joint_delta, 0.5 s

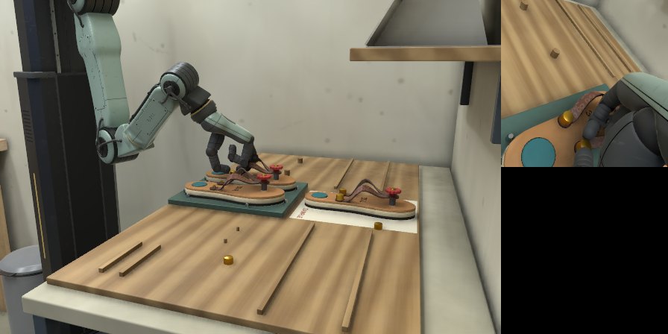R joints 3 4 125 29 -103 -40, 499 88 53, 0 -1 -100, 64 77 0, 5, tips 22 39 127, 24 72 129, 8 54 76, -13 51 68. Torso joints 626. Base. Camera 1212 -689 343, -63 74 -25, 76 65 0

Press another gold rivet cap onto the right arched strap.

R515545526505442543501t500500501i499501500m500499506r500497505 B500500500
